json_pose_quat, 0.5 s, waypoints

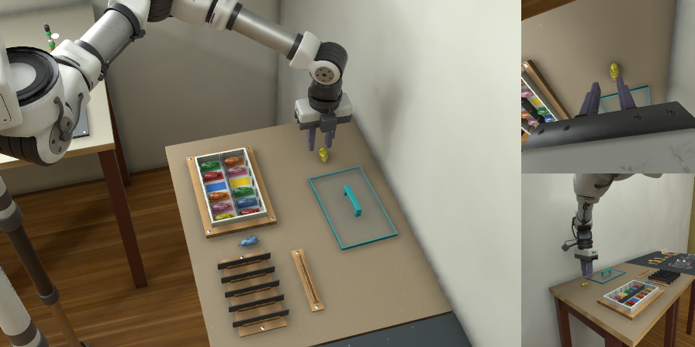R 793 54 55, 0 0 -100, 99 -15 0, 30. Base. Camera 303 -786 1071, 25 60 -76, 93 -38 0
{"arm": {"position": [0.793, 0.054, 0.055], "rotation": [0.001, -0.759, -0.651, 0.001], "gripper": 0.030}, "base": [0.000, 0.000, 0.000]}

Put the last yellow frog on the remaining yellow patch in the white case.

{"arm": {"position": [0.807, 0.053, 0.045], "rotation": [0.000, -0.791, -0.612, -0.002]}}
